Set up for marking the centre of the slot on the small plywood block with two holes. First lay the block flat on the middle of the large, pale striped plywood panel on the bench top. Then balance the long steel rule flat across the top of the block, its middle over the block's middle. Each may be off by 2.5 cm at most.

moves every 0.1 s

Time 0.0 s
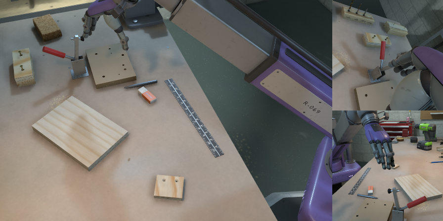C547 R458641446500600500410500544093t515490622i521603619m504605623r487605619l472601598e506603430

R501499500
Rm500499500
Ri498500500m500485501r500493502l500498501
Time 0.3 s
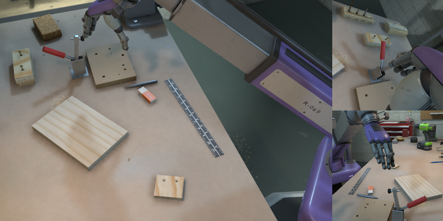C547 R458641445500600500410500544093t515490622i521603619m504604623r487605620l472601598e506603430

R501499501i496500500m500461494r500464501l501481507
Ri495500500m501442477r501442485l504457503
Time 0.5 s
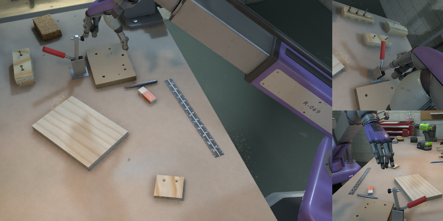C547 R458641446500600500410500544086t515490622i518603619m504578622r487583623l472591603e506603430

Rm502449466r503439464l509440482
Rm502470470r504461462l509451468
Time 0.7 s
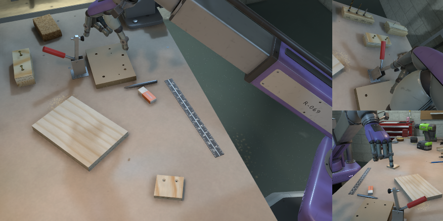C547 R458641446500600500410500544068t515490622i516603619m505543598r490540599l477548596e506603430

Ri499500500r503484472l507474470
Rm501497493l503492483
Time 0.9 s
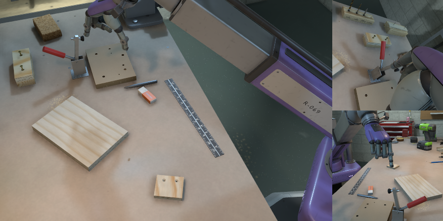C547 R458641446500600500410500544065t515490622i516603619m506537588r491532582l481533575e506603430

Rr500499494
R503500494t500504500i500497501r500499497
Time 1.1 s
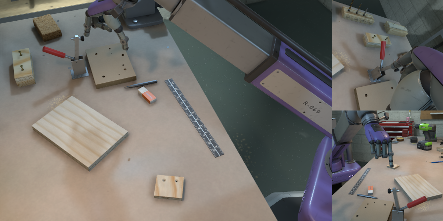C547 R458641445500600500410500544065t515490622i516603619m506537587r491532579l481532572e506603430

R504500485501498500500t500505500i500496501l501500499
R507501473502497499500t500505500i500496501
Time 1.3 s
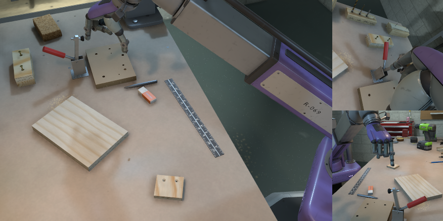C547 R459641442500600501410500543059t515494622i516600620m506537587r491531579l482532571e506603428

R509502464503496499500t500504500
R512503455504495498500
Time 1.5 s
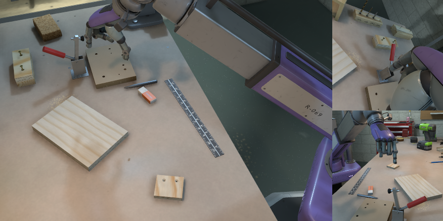C547 R461642434501600503408500540056t515496622i516599620m506537587r491531579l482532571e508604422

R515503449504494498500
R518503445504494498500
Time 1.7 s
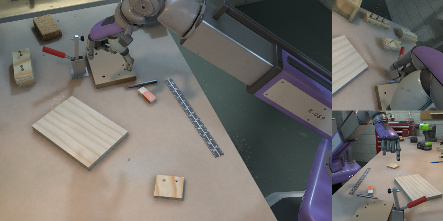C547 R464643423502600507407500537056t515497622i516599620m506537587r491531579l482532571e510605413

R521504444505494498500
R523504445505493498500
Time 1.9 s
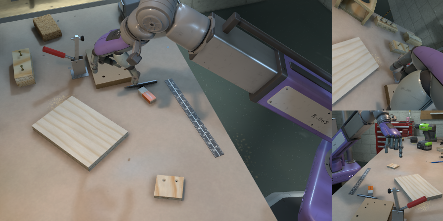C547 R468644412503599511406499533055t515497622i516599620m506537587r491531579l482532571e514606403

R525504446505493498500t500506501i500499501m500499499r500500499l500500499
R528505447505493498500t500519501i500486503m500498496r500499496l501500497
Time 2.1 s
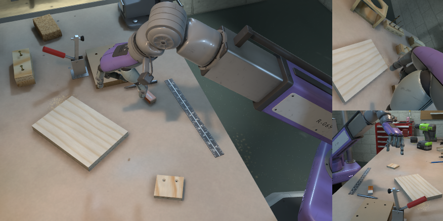C547 R473645402504599515404499528052t515500623i516598620m507536586r491531578l482532570e519608393

R530505448505493498500t500499500i500502500m500500501r500500499l501500500
R532504450504493498500t500494499i500502500
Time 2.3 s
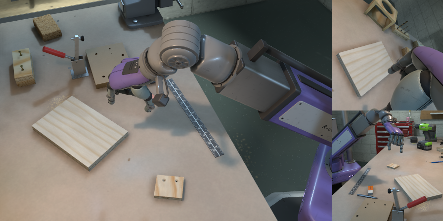C547 R479646391504598519403499523045t515505623i516594621m507536585r491531577l482532569e524609384

R533504453504493498500t500491499i500504499m500501502l500500502
R533505457504493498500t500496499i499500500
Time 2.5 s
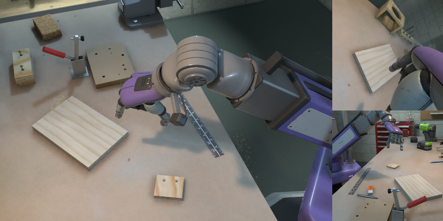C547 R485647382504597522402499519052t515499622i516596621m507536587r491531578l482532570e530611376

R532505462505494498500
R528503468504495499500i500501500
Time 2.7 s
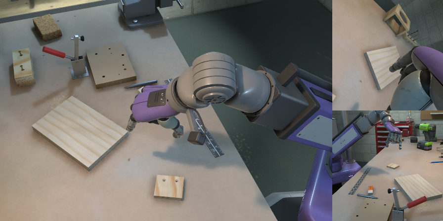C547 R491648375503596526401500515053t515498622i515597621m507536587r491531578l482532570e536612369

R525502473503496499500t500499500
R520502480502496499500
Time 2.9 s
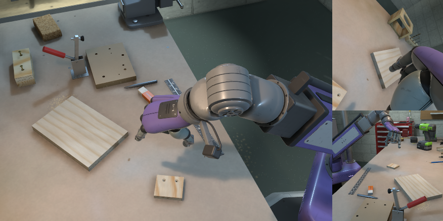C547 R496648369503596528401499512054t515498622i515597621m507536587r491531578l482532570e541613364

R516502485502497499500
R510501491
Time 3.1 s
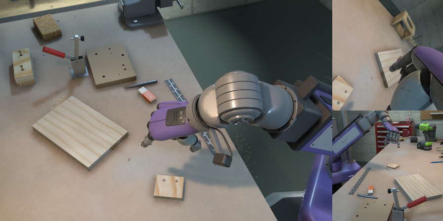C547 R499649367503595530401500510054t515498622i516597621m507536587r491531578l482532570e544614361

hold
hold
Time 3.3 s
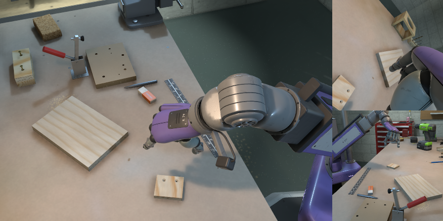C547 R499649366503595530401500510054t515498622i516597621m507536587r491531578l482532570e545614360

hold
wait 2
R501499502
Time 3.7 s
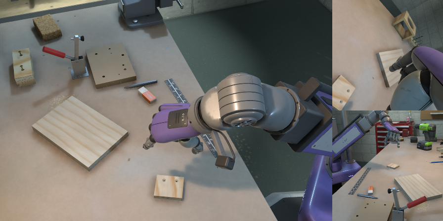C547 R499649366503595530401500510054t515498622i516597621m507536587r491531578l482532570e545614360

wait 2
R501499501
hold
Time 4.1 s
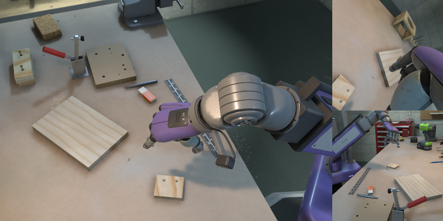C547 R500649366503595530401500510054t515498622i516597621m507536587r491531578l482532570e545614360

hold
R500500501
R500504501e500504500
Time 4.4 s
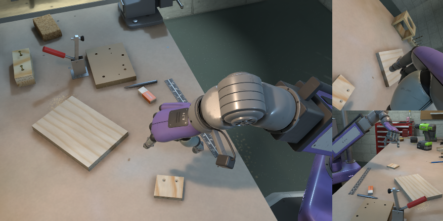C547 R499649366503595530401500510054t515498622i516597621m507536587r491531578l482532570e545614360

R501511501e500512500
R501519501e501519500
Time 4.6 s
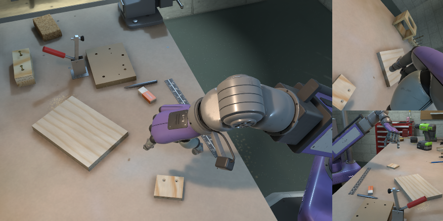C547 R499651366503595530401500510054t515498622i516597621m507536587r491531578l482532570e545616361

R501525501e500526499
R500527501e500528500
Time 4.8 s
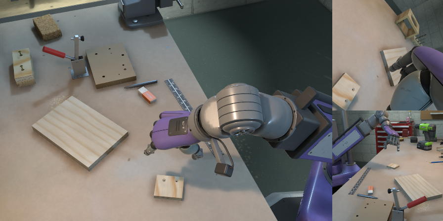C547 R500656366503595530401500510054t515498622i516597621m507536587r491531578l482532570e545621361

R500527501e500527500
R500524501e500525500
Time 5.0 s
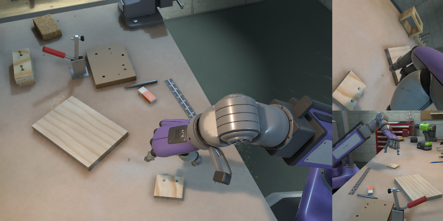C547 R499662367503595530401500510054t515498622i516597621m507536587r491531578l482532570e545627361

R501524500e500525500
R501523500e500524500
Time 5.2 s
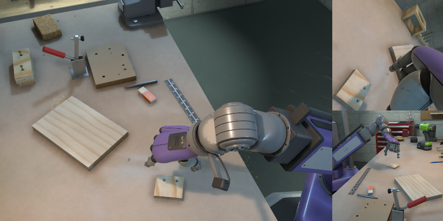C547 R499667366503595530401500510054t515498622i516597621m507536587r491531578l482532570e545632361

R501524501e501524500
R500523501e500524500
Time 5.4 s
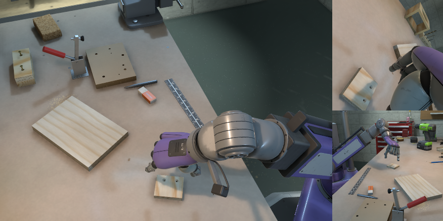C547 R500671366503595530401500510054t515498622i516597621m507536587r491531578l482532570e545637361

R500519501e499520500
R500512501e499514499
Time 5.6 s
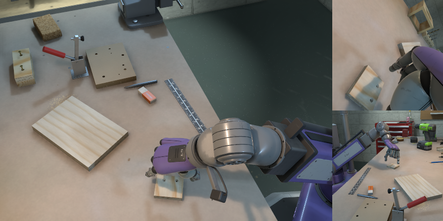C547 R499676366503595530401500510054t515498622i516597621m507536587r491531578l482532570e545641361

R501504501
hold
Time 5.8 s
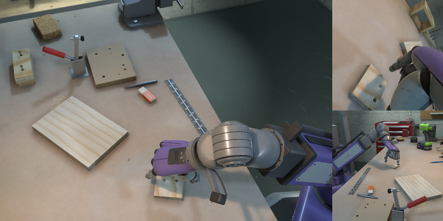C547 R499677366503595530401500510054t515498622i516597621m507536587r491531578l482532570e545643361

hold
hold
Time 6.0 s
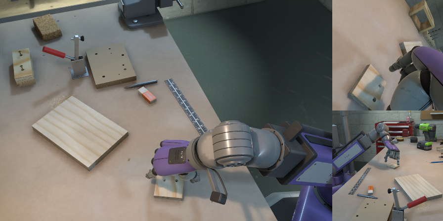C547 R500677366503595530401500510054t515498622i516597621m507536587r491531578l482532570e545642361

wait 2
R499501500
R498503499
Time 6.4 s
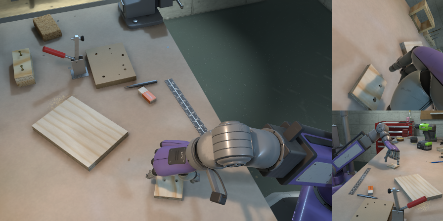C547 R499677366503595530401500510054t515498622i516597621m507536587r491531578l482532570e545643360

R498504498
R498504498
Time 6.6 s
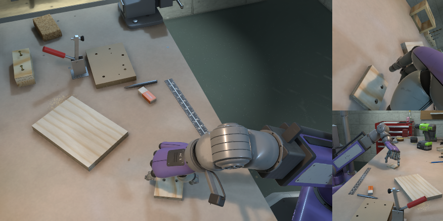C547 R499678366503595530401500510054t515498622i516597621m507536587r491531578l482532570e544643360

R499504499
R499504499
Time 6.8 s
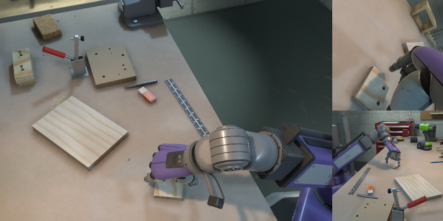C547 R498679365503595530401500510054t515498622i516597621m507536587r491531578l482532570e544644360

R500505500
R500505500
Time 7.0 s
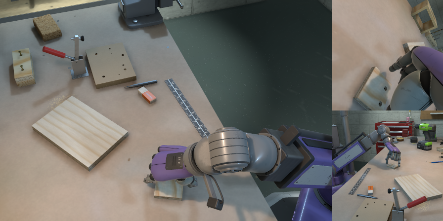C547 R498680365503595530401500510054t515498622i516597621m507536587r491531578l482532570e544645359

R501505501
R501505501
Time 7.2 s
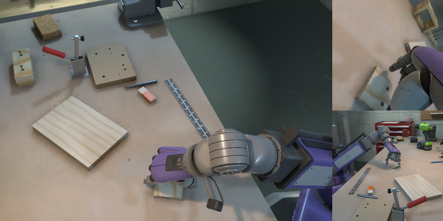C547 R498681365503595530401500510054t515498622i516597621m507536587r491531578l482532570e544646360

R501505501
R500505501
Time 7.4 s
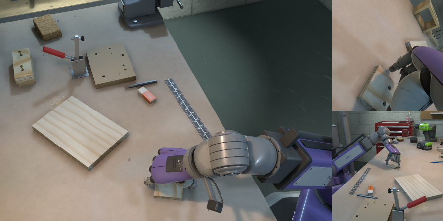C547 R498682365503595530401500510054t515498622i516597621m507536587r491531578l482532570e544647360

R500505501
R501505501
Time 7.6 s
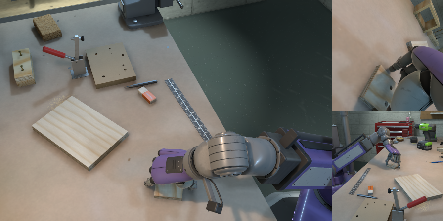C547 R498683365503595530401500510054t514498622i516597621m507536587r491531578l482532570e544647360

R501499501
hold
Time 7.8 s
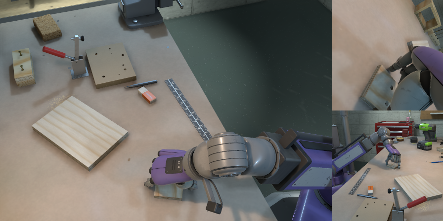C547 R498683365504595530401501510054t514498622i516597621m507536587r491531578l482532570e544647359

hold
hold
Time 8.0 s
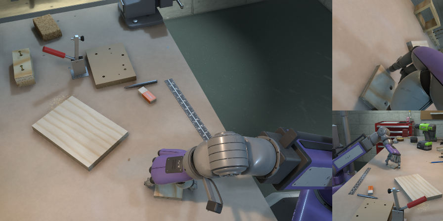C547 R498683365503595530401500510054t515498622i516597621m507536587r491531578l482532570e544647360

hold
hold
Rt500503500i500497501
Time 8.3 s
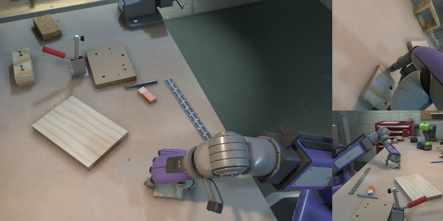C547 R498683365503595530401500510054t515498622i516597621m507536587r491531578l482532570e544647360

Rt500507500i499494501
Rt500510500i499491502
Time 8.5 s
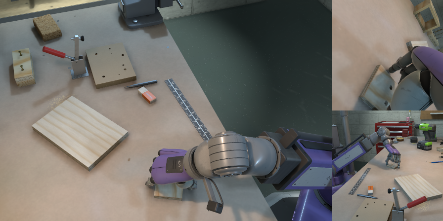C547 R498683365503595530401500510048t515501622i515593621m507536587r491531578l482532570e544647360

Rt501512500i500490502
Rt500511500i500491501
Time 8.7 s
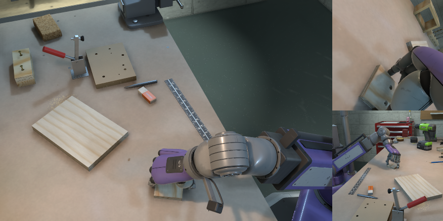C547 R498683365503595530401500510039t514507622i515587623m507536587r491531578l482532570e544647360

Rt501504500i501499500
Rt501505500i500494500m500499499r500499498l501500499
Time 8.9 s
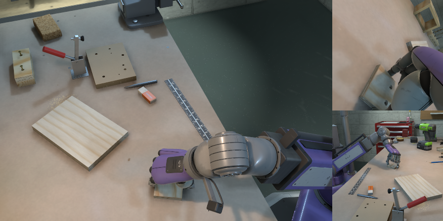C547 R498683365503595530401500510037t514509622i515586622m507536587r491531578l482532570e544647360

Rt502511499i501487500m500498496r500499496l502499497
Rt502516498i501482500l502499496
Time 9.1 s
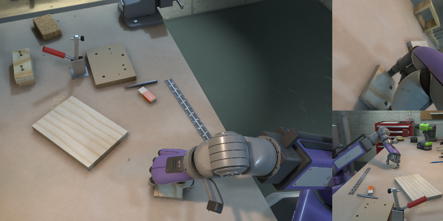C547 R498683365503595530401500510035t514509622i515583623m507535584r492531576l482531568e544647360

Rm500498496r500499496l502499496
R500498501t502522497i501479499m500498496r500499496l502500496
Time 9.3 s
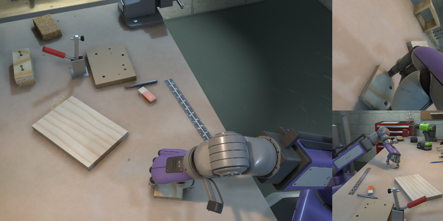C547 R498683365503595530401500510034t515510622i515583623m507534582r492530574l483531566e544647360

R500495501m500498496r500499496l501500496
R500489501m500499496r500499496l501499496
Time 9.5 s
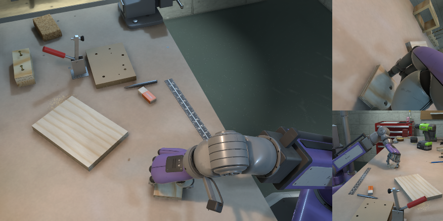C547 R498682365503595530401500510033t515510622i515583623m507533579r492530572l483531563e544647360

R501484501t501521497m500499496r500499496l501499496
R501481501m500499496r500499496l501500497
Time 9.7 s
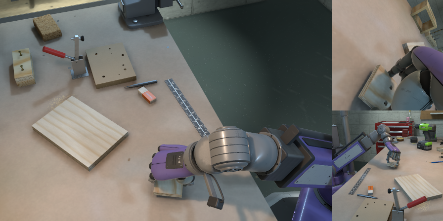C547 R498678365503595530401500510032t515510622i515583623m507532577r492529570l484530560e544644360

R500480501m500499496r500499496
R500483500m500499496r500499496l500501499
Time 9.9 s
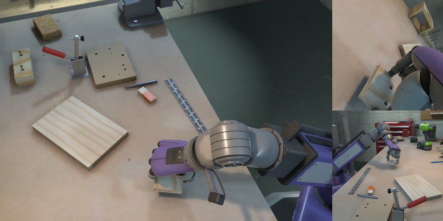C547 R498674365503595530401500510032t515510622i514583623m507532575r492528568l484530559e544641359

R500488500
R501493501t501520497m500500497r500500497l500501499
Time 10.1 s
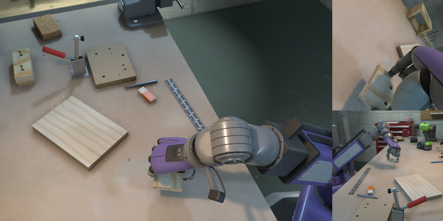C547 R498672365503595530401500510032t515510622i514583623m507531573r492528567l483531558e543639359

hold
hold
Rm500501498r500501497
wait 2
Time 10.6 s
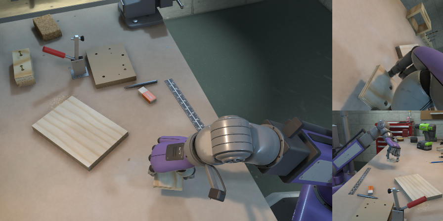C547 R498672365503595530401500510032t515510622i514583623m507532570r492529564l483531557e543638359

R500495500e500495500
R500490500e500490500
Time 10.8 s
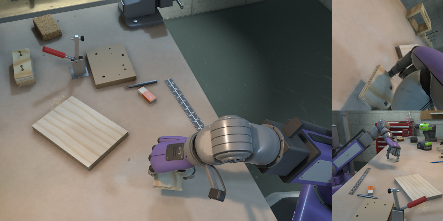C547 R498672365503595530401500510033t515510622i514583623m507532569r492529564l483531557e543638359

R501487501e500488500
R501491501
